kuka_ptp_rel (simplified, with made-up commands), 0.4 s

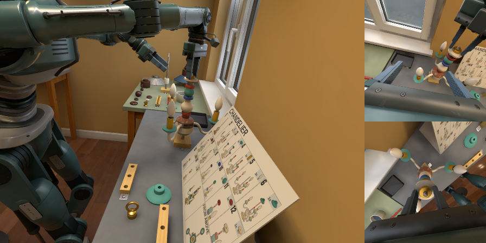R joints 101 -6 -92 40 -81 97 -86, 570 24 325, -1 -1 -100, -73 -68 1, 38. L joints 75 58 -74 136 37 -73 -114, 482 156 327, 81 -20 -56, -25 -97 -1, 110. Torso joints 465. Base. Camera 307 -727 483, 29 86 -42, 96 -26 12

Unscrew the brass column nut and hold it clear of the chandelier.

R: PTP_REL {A1 1.12, A2 -0.10, A3 -3.35, A4 0.00, A5 3.38, A6 -1.38, A7 47.28}
L: PTP_REL {A1 -0.14, A2 0.02, A3 -0.08, A4 -0.02, A5 -0.19, A6 0.10, A7 0.04}
SET_torso({t1 0.9})
